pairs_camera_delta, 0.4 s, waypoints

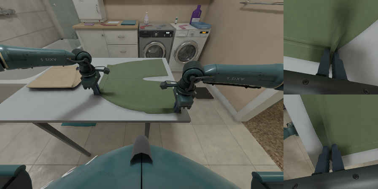R 171 71 469, -1 70 71, 4 -71 70, 7. L -256 -12 552, 0 70 72, 0 72 -70, 7. Base. Head 0 45. Camera 1196, 0 -71 -71

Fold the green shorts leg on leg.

R: position x=+1 y=-15 z=-14 rotation rx=-0.1 ry=+0.0 rz=+0.0 grip=+1 | L: position x=+0 y=-4 z=-9 rotation rx=-0.2 ry=+0.0 rz=+0.0 grip=+1 | base forward=+0 left=+0 turn_left=+0.0 | head pan=+0.1 tilt=+0.0
